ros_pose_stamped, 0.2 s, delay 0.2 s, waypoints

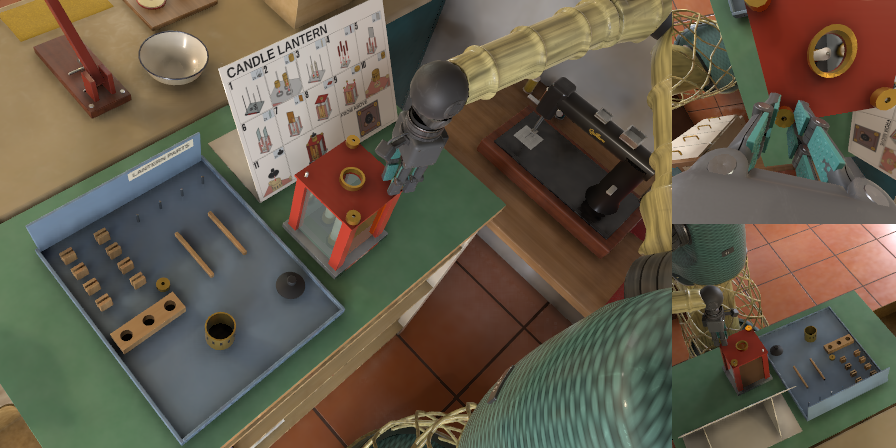R 517 -260 214, 0 0 -100, 80 -60 0, 21. Base. Camera 356 394 1056, 19 -50 -85, -79 -59 17
pose: {position: {x: 0.5167, y: -0.2597, z: 0.2142}, orientation: {x: 0.894, y: 0.448, z: -0.003, w: 0.000}}
gripper: {position: 0.0212}
base: {forward: 0.0000, left: 0.0000, turn_left: 0.000}

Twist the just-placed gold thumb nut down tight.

pose: {position: {x: 0.5183, y: -0.2586, z: 0.2150}, orientation: {x: 0.970, y: 0.242, z: -0.003, w: -0.001}}
gripper: {position: 0.0183}
base: {forward: 0.0001, left: 0.0000, turn_left: 0.001}
